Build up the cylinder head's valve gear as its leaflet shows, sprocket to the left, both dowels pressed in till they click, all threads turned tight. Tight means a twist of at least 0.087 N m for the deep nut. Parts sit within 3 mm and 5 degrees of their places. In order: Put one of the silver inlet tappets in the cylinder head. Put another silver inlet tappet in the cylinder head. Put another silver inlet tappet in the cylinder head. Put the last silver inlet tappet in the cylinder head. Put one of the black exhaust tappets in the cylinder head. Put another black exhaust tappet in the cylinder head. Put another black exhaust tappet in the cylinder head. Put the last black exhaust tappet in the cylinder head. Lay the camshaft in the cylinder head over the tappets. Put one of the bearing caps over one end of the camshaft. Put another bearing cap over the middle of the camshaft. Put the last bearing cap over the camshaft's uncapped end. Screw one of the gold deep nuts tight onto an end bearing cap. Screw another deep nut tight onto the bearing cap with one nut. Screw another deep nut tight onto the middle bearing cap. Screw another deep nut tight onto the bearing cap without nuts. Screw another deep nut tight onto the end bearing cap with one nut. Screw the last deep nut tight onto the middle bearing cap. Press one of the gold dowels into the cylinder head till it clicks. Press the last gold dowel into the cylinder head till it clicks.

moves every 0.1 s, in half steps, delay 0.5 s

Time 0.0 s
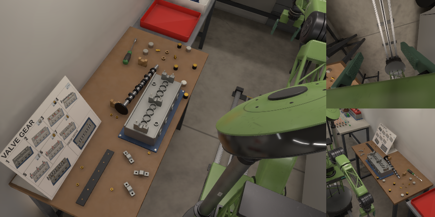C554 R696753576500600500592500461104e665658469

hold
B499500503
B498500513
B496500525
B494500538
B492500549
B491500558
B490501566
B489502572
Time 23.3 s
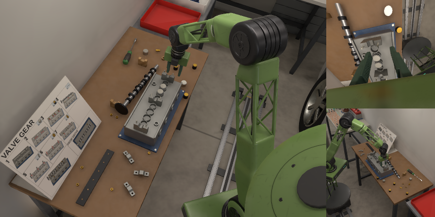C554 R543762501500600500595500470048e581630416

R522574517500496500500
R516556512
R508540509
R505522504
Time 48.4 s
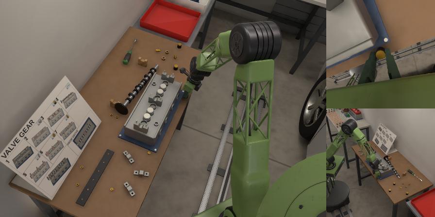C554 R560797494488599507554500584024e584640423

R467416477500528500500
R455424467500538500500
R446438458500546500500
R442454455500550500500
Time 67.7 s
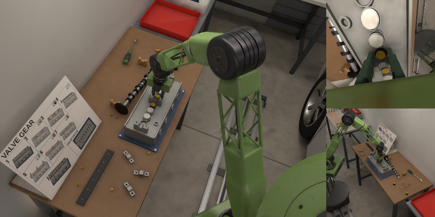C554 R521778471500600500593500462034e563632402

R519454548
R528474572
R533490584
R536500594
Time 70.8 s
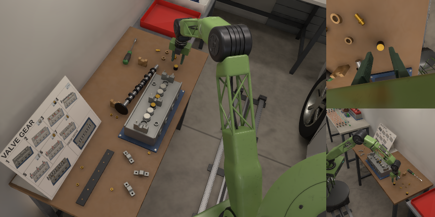C554 R549789545500600500593500462043e575665450

R500514500
hold
hold
hold
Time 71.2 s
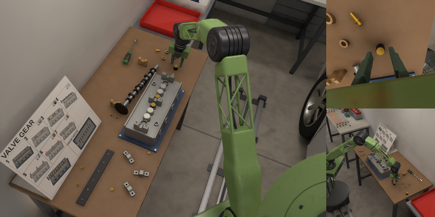C554 R549797545500600500593500462043e574669453

hold
hold
hold
hold
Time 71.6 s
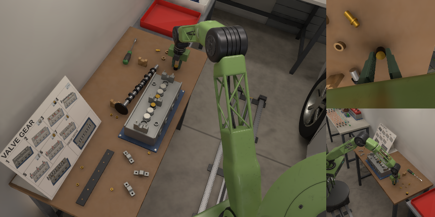C554 R549800545500600500593500462025e574669454

R500496500
R500492500
R500480497
R496468495
R492452481
R489442466
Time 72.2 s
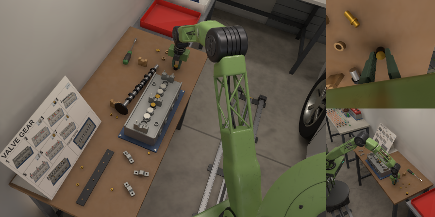C554 R549800545500600500593500462024e574669454

R484434449
R478432440
R473428434
R473424431
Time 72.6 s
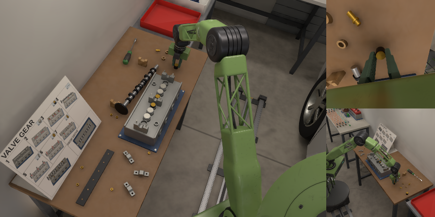C554 R549795544500600500593500462024e574665450

R474424429
R474426429
R471434424
R470446421
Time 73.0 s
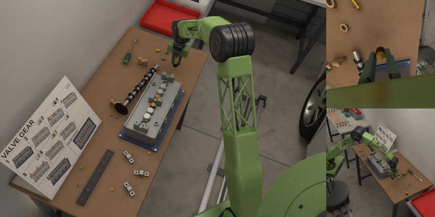C554 R545781533500600500593500462024e573653437

R468470417
R470498418
R476530436
R485548461
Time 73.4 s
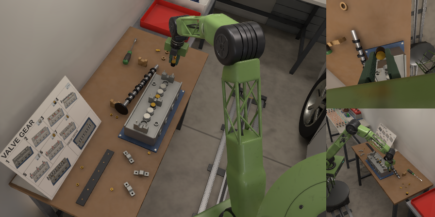C554 R539764517500600500593500462024e573641421

R492552484
R496540495
R501522498
R500510500
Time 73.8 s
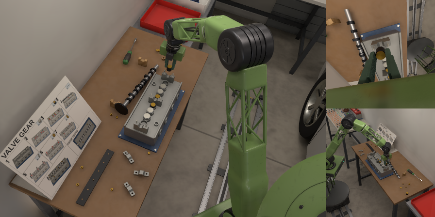C554 R532760499500600500593500462024e571634410

R500504500
hold
hold
hold
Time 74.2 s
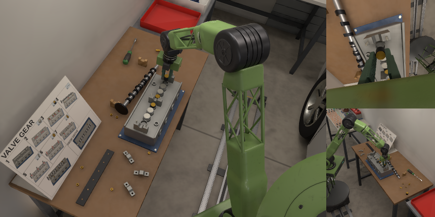C554 R531770496500600500593500462024e569636413

hold
R500508500
R500518500
R502522501
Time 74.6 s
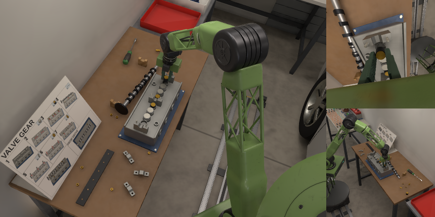C554 R531771496500600500593500462024e569637413

R502520501
R500518500
R500518500
R500516500
R500514500
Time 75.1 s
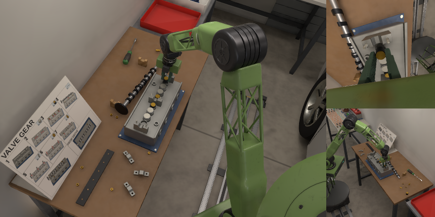C554 R531774496500600500593500462024e568638414

hold
hold
hold
R500500500500500500510
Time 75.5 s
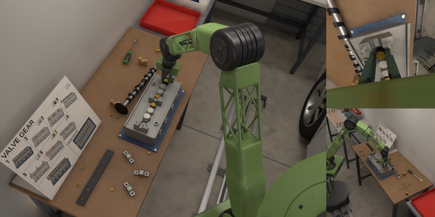C554 R531778496500600500593500462024e567639416

R500498500500500500509
hold
hold
hold
hold
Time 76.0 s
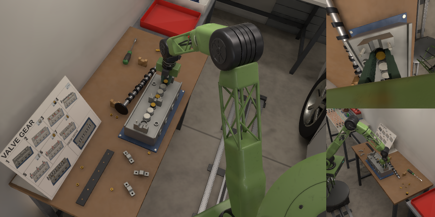C554 R531779496500600500593500462025e567639417

hold
R500496500
R500492500
R500480500
R500468500500500500509
R500450500
R502442504
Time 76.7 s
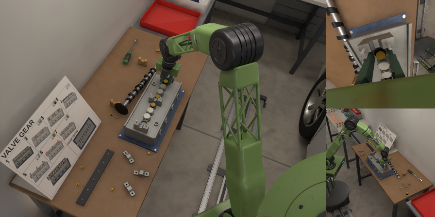C554 R531778496500600500593500462034e567639417

R508444526
R514456557
R520478579
R524498592
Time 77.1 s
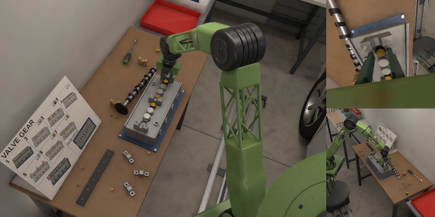C554 R531771496500600500593500462043e569637413

R527514599
R527522602
R527528602
R527534599
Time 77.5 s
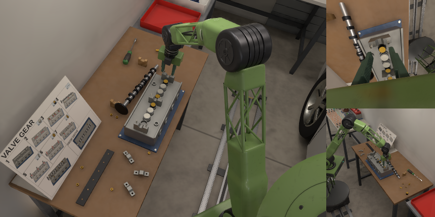C554 R534762507500600500593500462043e571638416

R528538598
R527538599
R527536599
R525536598
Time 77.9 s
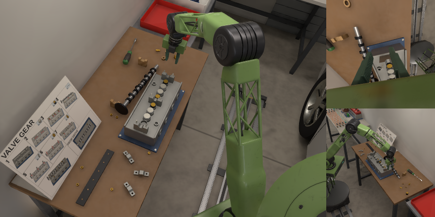C554 R539765526500600499593500462043e572649432

R528536598
R527538599
R525536598
R526536596
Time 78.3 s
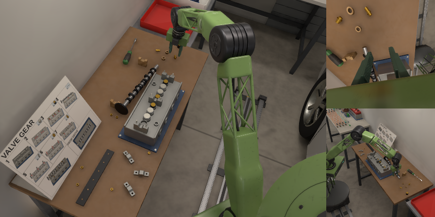C554 R545773547500600499593500462043e574663449

R524532590
R520530579
R516522561
R511516541
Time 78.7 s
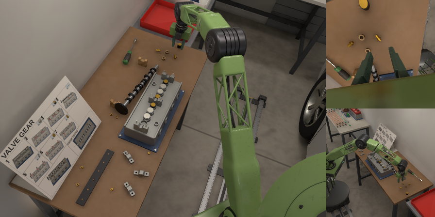C554 R550780569500600499593500462043e576682465

R504508524
R503504512
R502502504
hold
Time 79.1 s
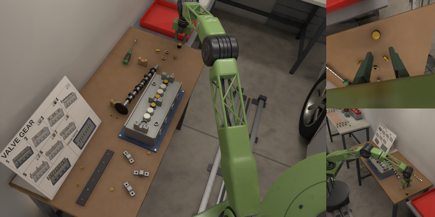C554 R555787587500600499593500462043e578702477

hold
hold
hold
R500512500
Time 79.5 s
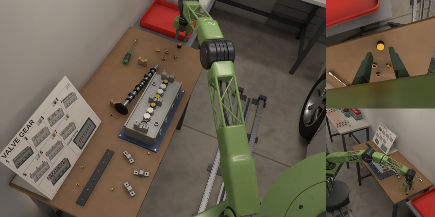C554 R557789592500600500593500462043e578707480

R500526500
R499540502
R499544502
R498540499
R500530500500500500471
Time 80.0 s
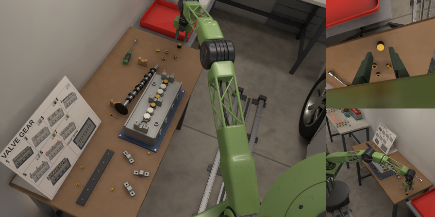C554 R557789592500600500593500462043e578707480

R500514500
hold
hold
hold
